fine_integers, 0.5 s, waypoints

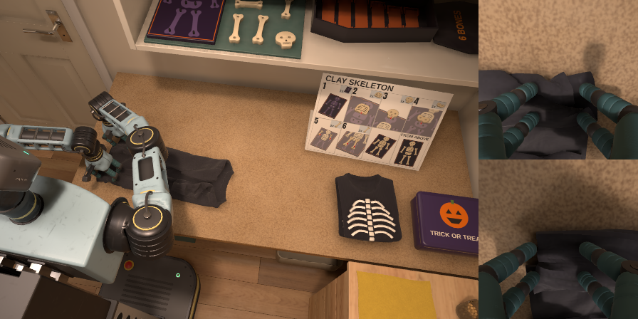R 488 101 27, -1 0 -100, -5 -100 0, 44, tips 19 -30 131, 19 30 131, -19 30 131, -19 -30 131. L 350 107 27, 0 0 -100, 6 100 0, 43, tips 18 30 131, 19 -29 131, -19 -30 131, -19 30 131. Base. Camera -108 -464 1164, 47 9 -88, 19 -98 0
48793,10075,2736,31403,-754,-83,4377,1872,-3012,13096,1857,2984,13077,-1857,2988,13108,-1857,-2960,13143,34954,10654,2746,-863,-31356,6,4282,1839,2956,13112,1857,-2946,13124,-1857,-2976,13096,-1857,2952,13087,0,0,0

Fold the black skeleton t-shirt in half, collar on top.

48739,10065,2142,31405,-759,-58,4425,1872,-3032,13099,1857,3017,13081,-1857,3024,13113,-1857,-2992,13145,34971,10688,2133,-867,-31388,95,4334,1839,2978,13115,1857,-2976,13126,-1857,-3009,13100,-1857,2982,13090,0,16,0
